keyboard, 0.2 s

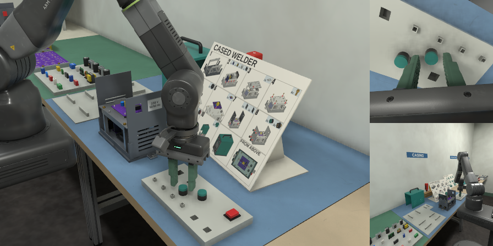R -6 490 690, 0 100 0, -90 0 43, 34. Base. Camera 1339, 0 44 90, 100 0 0

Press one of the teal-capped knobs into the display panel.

> f11
